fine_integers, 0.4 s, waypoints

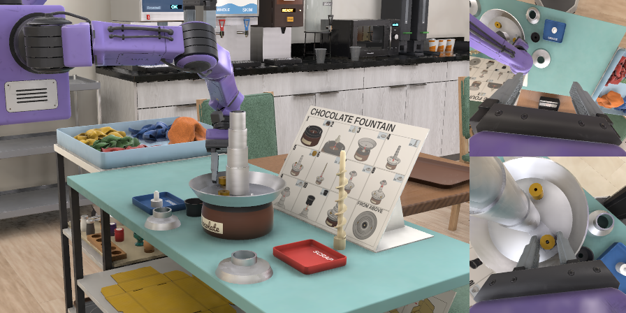R 498 -193 115, -29 -41 -87, -82 57 0, 36. L 534 -11 462, 0 0 -100, 0 100 0, 94. Base. Camera -310 -1543 537, 51 83 -23, 85 -53 0
49804,-19325,11514,12283,-23583,3298,3605,53449,-1062,46175,6,31415,-18,9400,0,0,0

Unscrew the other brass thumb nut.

49915,-19529,11605,894,-26190,280,3605,53441,-1078,46225,-4,31413,-15,9400,11,0,5
